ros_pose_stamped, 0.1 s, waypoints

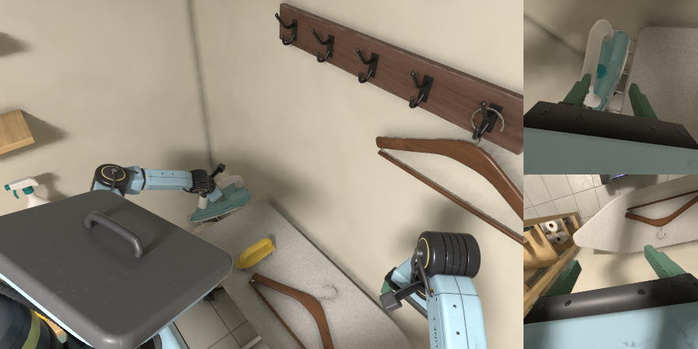R 466 -239 1379, 0 0 -100, 0 100 0, 110. L 517 601 1031, 50 33 -80, 2 -93 -37, 65. Camera 53 -340 2048, 43 60 -67, 80 -60 -2
right_pose: {position: {x: 0.4658, y: -0.2388, z: 1.3791}, orientation: {x: 0.000, y: 1.000, z: 0.000, w: 0.000}}
right_gripper: {position: 0.1100}
left_pose: {position: {x: 0.5174, y: 0.6006, z: 1.0309}, orientation: {x: -0.948, y: 0.040, z: -0.256, w: 0.185}}
left_gripper: {position: 0.0653}

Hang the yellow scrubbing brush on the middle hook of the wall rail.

right_pose: {position: {x: 0.4657, y: -0.2388, z: 1.3793}, orientation: {x: 0.000, y: 1.000, z: 0.000, w: 0.000}}
left_pose: {position: {x: 0.5114, y: 0.5699, z: 1.0306}, orientation: {x: -0.949, y: 0.035, z: -0.267, w: 0.165}}
